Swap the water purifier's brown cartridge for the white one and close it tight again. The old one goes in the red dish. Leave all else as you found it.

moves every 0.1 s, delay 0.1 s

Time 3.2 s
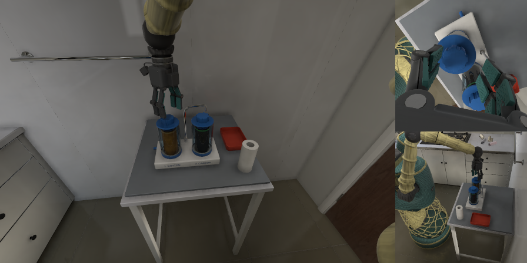C535 R474566373500600500561500580070e522463273

hold
R501500500500500500500
hold
R499504498e502499501
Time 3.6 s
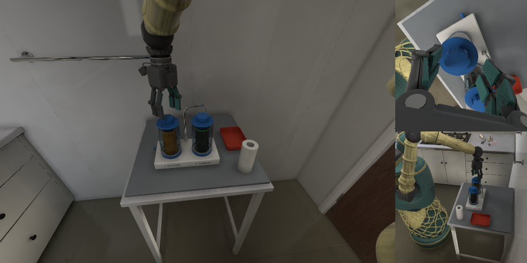C535 R474566373500600500561500579070e522463273

R499511495e501500501
R500516495e499501502
R499517497
R500513499
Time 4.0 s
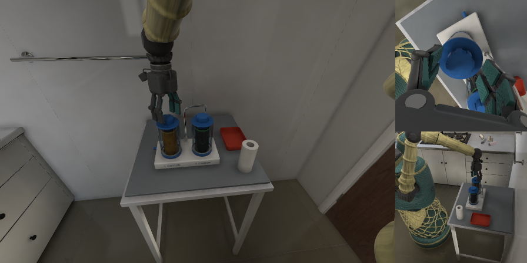C535 R474571371500600500561500579070e522463274

hold
R500500500
R500499500500500500470
hold
